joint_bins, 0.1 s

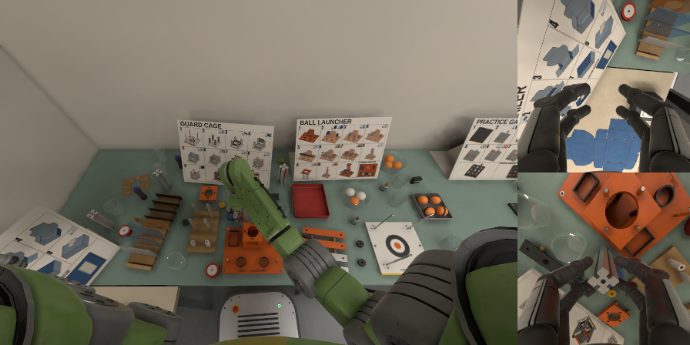R joints -33 -8 57 53 133 129 36, 441 38 110, -1 -1 -100, -66 76 0, 29, tips 18 -22 146, 18 22 147, -18 22 147, -18 -23 147. L joints 71 -5 87 36 75 -164 94, 229 618 288, 0 0 -100, 0 -100 0, 40, tips 18 28 147, 18 -27 147, -18 -27 147, -18 27 147. Torso joints 816. Base. Camera 105 -2 833, 58 -4 -81, -6 -100 0

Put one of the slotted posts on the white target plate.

128 129 124 128 131 123 131 58 128 128 128 128 128 128 128 128 128 128 128 128 128 128 128 128 128 128 128 81 128 128 128 128 128 128 128 128 128 128 128 128 128 128 128 128
